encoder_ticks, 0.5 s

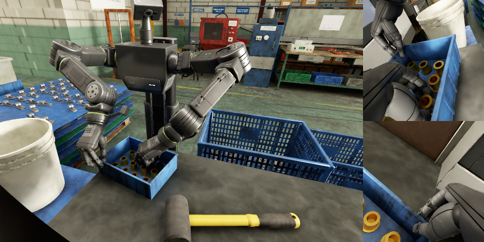R joints 102 -1 -113 71 -109 56 -89, 609 110 52, 1 18 -98, 100 -6 0, 0, tips 12 31 105, 17 44 106, 3 44 104, -11 40 102, -23 41 92. L joints -66 130 42 89 154 -44 -57, 526 223 25, -19 -15 -97, -50 87 -4, 22, tips 12 -21 104, 20 -55 105, 5 -56 105, -8 -35 48, -18 -35 43. Torso joints 718. Camera 940 448 424, -84 -24 -48, -29 96 3
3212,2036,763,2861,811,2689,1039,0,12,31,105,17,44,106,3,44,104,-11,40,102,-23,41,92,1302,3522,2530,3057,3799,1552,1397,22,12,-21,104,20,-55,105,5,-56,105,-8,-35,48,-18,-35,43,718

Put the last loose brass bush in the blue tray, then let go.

3213,2036,763,2862,811,2690,1040,0,11,43,101,17,37,103,3,43,104,-10,36,100,-23,40,92,1371,3510,2520,3077,3788,1516,1445,34,12,-14,104,20,-64,105,6,-64,105,-8,-34,49,-17,-34,44,718
